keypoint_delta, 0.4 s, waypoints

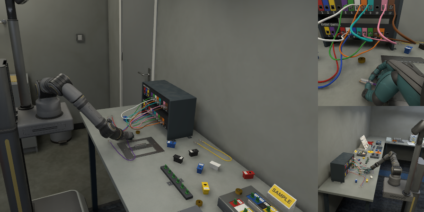R -151 707 1280, -12 73 67, 98 0 19, 2, tips 15 28 91, 16 47 92, 6 37 56. Base. Camera 706, 2 36 93, 100 -5 0

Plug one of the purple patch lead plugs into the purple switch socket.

R488489497503500502494500500t501516491i503484490m500500498 B500501500
